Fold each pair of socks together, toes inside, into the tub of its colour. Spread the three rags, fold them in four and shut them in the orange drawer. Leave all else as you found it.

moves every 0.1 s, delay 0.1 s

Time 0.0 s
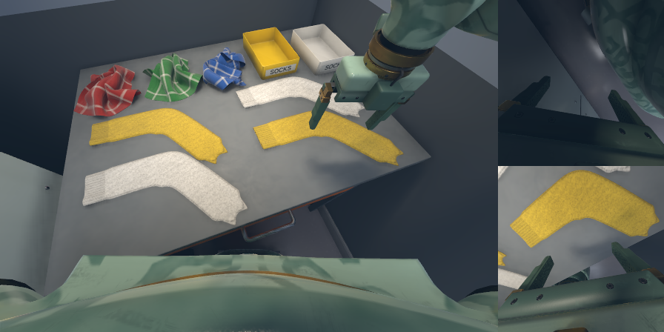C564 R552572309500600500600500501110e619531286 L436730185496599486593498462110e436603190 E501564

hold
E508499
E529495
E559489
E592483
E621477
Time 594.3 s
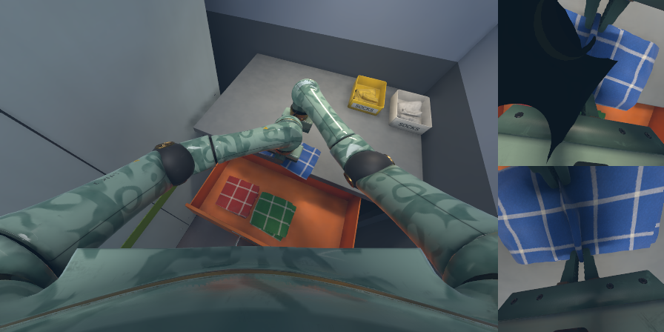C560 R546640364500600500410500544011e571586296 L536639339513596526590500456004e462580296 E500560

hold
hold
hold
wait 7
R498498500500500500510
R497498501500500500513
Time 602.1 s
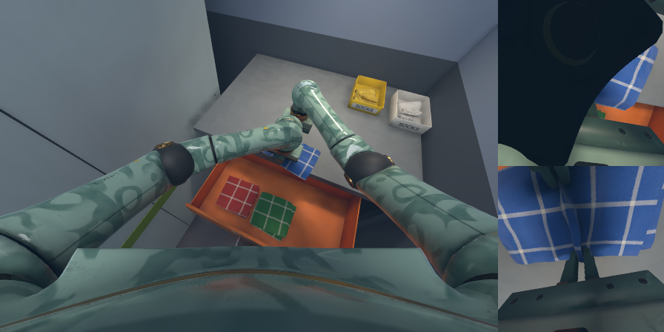C560 R547640364500600500410500544005e571586296 L536639339513596526590500456003e462580296 E500560

R503502498
R502501498
R501500499
R501499499
R501498499
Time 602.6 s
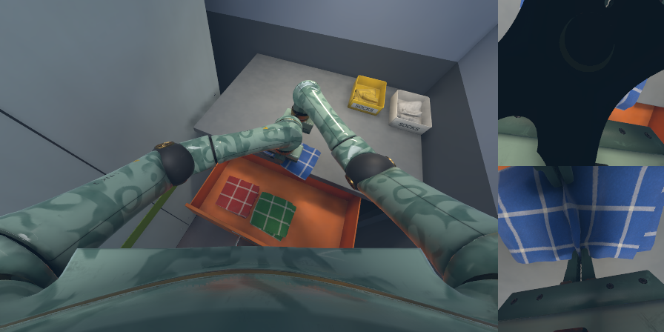C560 R547640364500600500410500544004e572587295 L535639339513596526590500456003e462580296 E500560

R500498499
R500498500
hold
hold
R500499499
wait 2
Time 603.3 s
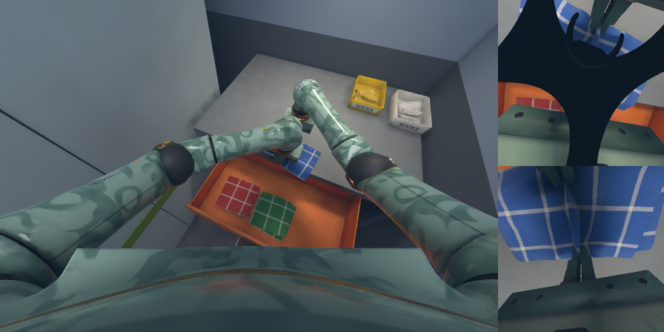C560 R547640364500600500410500544004e572587295 L535639339513596526590500456003e462580296 E500560

R499490500500500501500 L500490499500501501500
R499480500501500502500 L500480499501501502500
R500475500501500502500 L500476500501500502500
R500476499501501502500 L500476500501500503500
R500474500501502504500 L499474500501502504500e501486508
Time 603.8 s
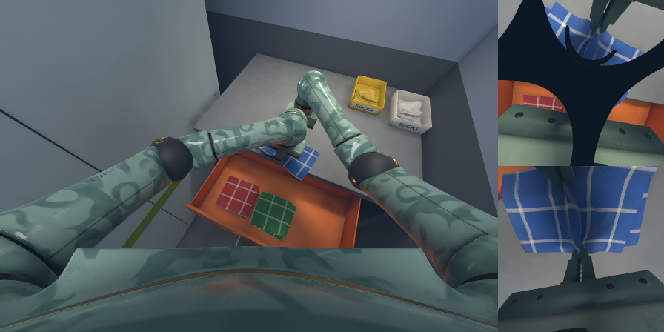C560 R547632364498600501410497544004e574586295 L535631339511596527590503456003e462578298 E500560

R500474500502504505500 L497474501502504505500e501484509
R500473501502505506500 L496473502503505506500
R500473500502506506500 L496472503503506506500
R500474500501506506500e503498501 L495474504502506506500
R499477501501506506500 L493477505502506506500
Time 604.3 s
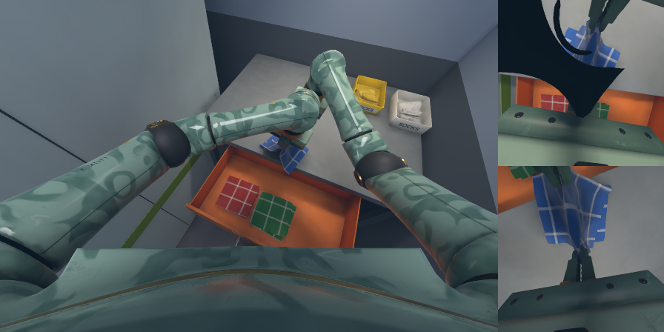C560 R547618364488599505415487551004e577585295 L534617340504595531585513449003e462570302 E500560

R498480501502508506500 L492480505503508506500
R498482501504512505500 L491482506503512505500
R496483500504514505500 L489483508503514505500
R495484500503514505500 L486484510504514505500
R494486500503513505500 L484485510504514505500
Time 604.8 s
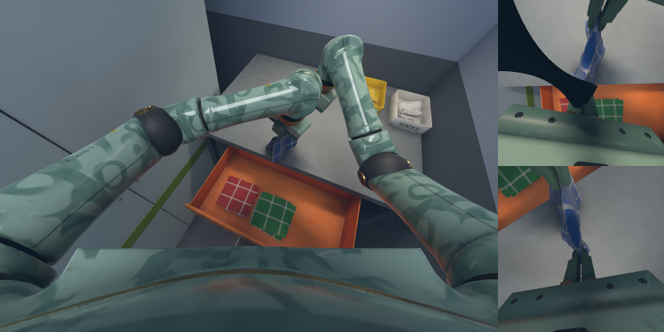C560 R546607364480597514428476566004e579585295 L529607344501594535572524434003e459564305 E500560

R494488500504513505500 L483488511503513505500
R493490500504514505500 L483490512503513505500
R493493500504514505500 L483493512503514505500
R492495501504514504500e494507495 L483496512504514504500
R492497503503513502500e491506496 L483497513504513502500
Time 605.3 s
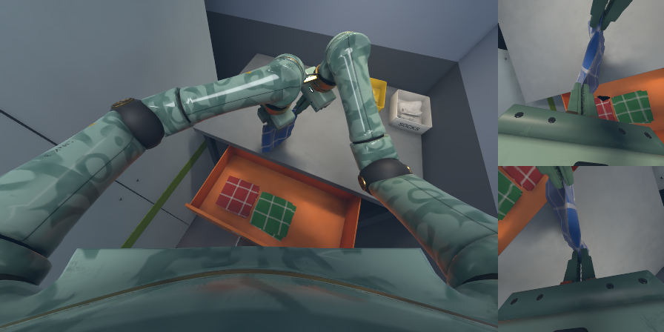C560 R543602364476594525449466579004e580588292 L520602350502591541551534421003e451562307 E500560

R490498504503513501500 L483498515504513501500
R488498505503513501500 L483498516503513501500
R487498505504513501500 L482499517503513501500
R486499506504513501500 L482499518503513501500
R485499506504513501500 L482499519504513501500
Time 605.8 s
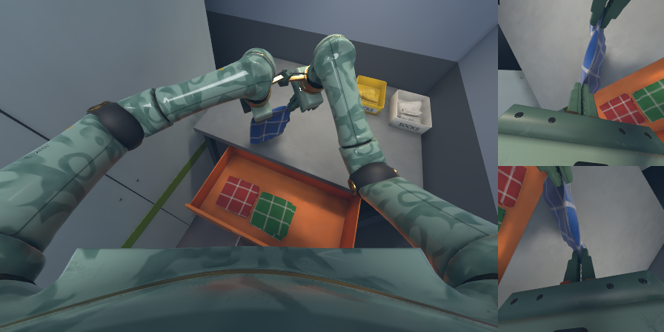C560 R537602367481591536471460587004e575590291 L511601358511589545530540413003e440563307 E500560

R484498507503512501500 L482499518504512502500
R490499504502507501500 L488499511502508501500
hold
hold
hold
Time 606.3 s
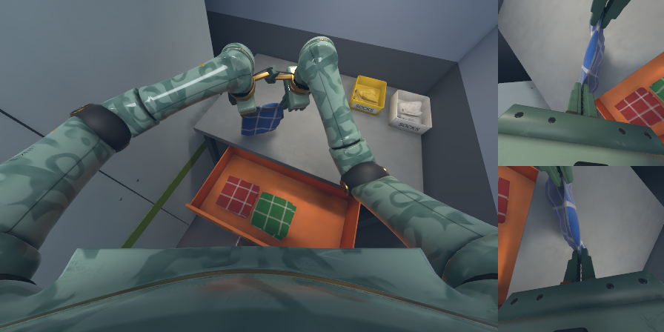C560 R532602369485590542483456588004e570590292 L505601364516587546516543411003e433564306 E500560

hold
hold
hold
L500500499
hold
